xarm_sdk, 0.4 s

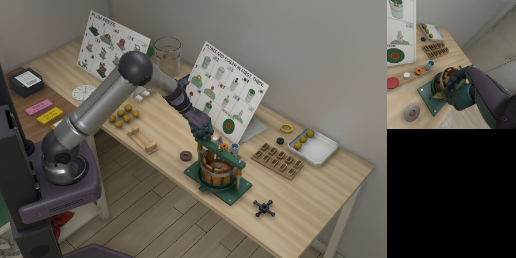R 578 73 188, 0 0 -100, 74 -67 0, 22, tips 7 29 123, 25 64 125, 6 68 125, -10 41 57, -21 41 51. Base. Camera 6 -1048 1391, 32 66 -68, 90 -43 1
arm.set_servo_cartesian([578.4, 72.7, 188.1, 179.9, -0.2, 47.8])
arm.set_gripper_position(195)
arm.move_thumb(6.7, 29.0, 123.4)
arm.move_index(24.5, 64.1, 124.7)
arm.move_middle(6.2, 67.9, 125.3)
arm.move_ring(-10.2, 41.4, 56.6)
arm.move_little(-21.5, 40.9, 51.3)
base.move(0.0, 0.0, 0.0)

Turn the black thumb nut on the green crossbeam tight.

arm.set_servo_cartesian([576.5, 70.7, 188.1, 180.1, 0.1, 33.4])
arm.set_gripper_position(55)
arm.move_thumb(25.4, 60.0, 111.4)
arm.move_index(21.7, 52.1, 120.4)
arm.move_middle(5.1, 50.5, 118.3)
arm.move_ring(-10.1, 43.3, 55.7)
arm.move_little(-21.1, 40.9, 51.1)
base.move(0.0, -0.1, 0.0)
